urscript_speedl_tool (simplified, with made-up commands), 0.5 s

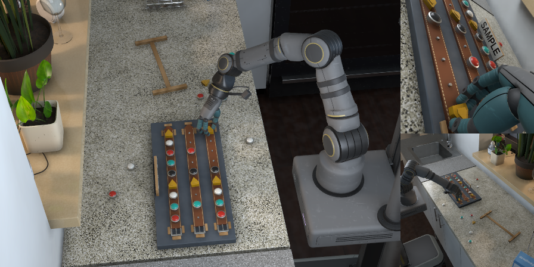R -10 1443 1405, 0 100 0, -72 0 -70, 19, tips 12 24 104, 20 54 105, 5 56 105. Base. Camera 1481, -2 72 69, 100 3 0

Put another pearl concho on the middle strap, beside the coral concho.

speedl(in_tool([-0.001, -0.001, -0.005, 0.00, 0.00, 0.00]), a=5)
rq_move(146)
set_thumb([0.002, -0.016, 0.001])
set_index([0.000, 0.014, 0.000])
set_middle([0.000, 0.012, 0.000])
set_base([0.000, 0.000, 0.000])
